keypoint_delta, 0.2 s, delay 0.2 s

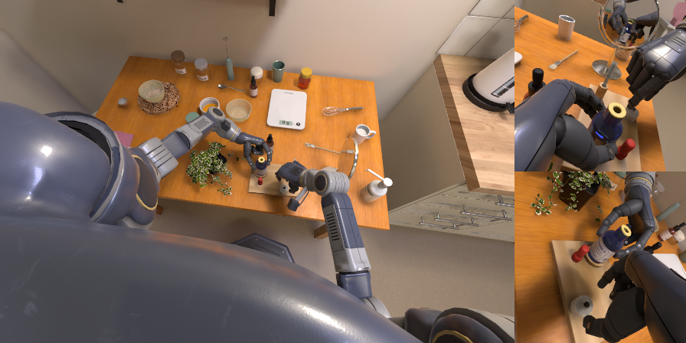R 101 708 264, 0 100 0, -66 0 75, 27, tips 15 17 124, 15 76 126, 7 44 74, -10 40 66, -21 39 59. L 15 708 346, 30 56 -77, -93 0 -36, 38, tips 16 -19 124, 24 -71 125, 7 -72 125, -10 -43 56, -22 -42 50. Base. Head 22 66. Camera 783, 0 91 41, 100 0 0

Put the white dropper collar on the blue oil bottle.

R500513500500500500499500500t500500500i500500500m500500500r500500500l500500500 L500500500514500505486500494t503471491i498515496m499515495r500501500l500500500 B500500500 E500500
